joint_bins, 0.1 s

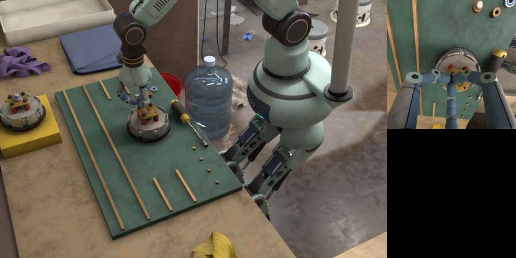R joints 1 22 99 0 50 -159, 481 -4 119, -1 0 -100, -93 36 1, 7, tips 0 -11 133, 10 6 133, -10 6 133. Torso joints 228. Base. Camera 785 989 940, -33 -67 -67, -90 44 0

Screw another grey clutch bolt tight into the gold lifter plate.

128 129 128 128 127 128 0 128 128 128 128 128 128 128 128 128 128 128 128 128
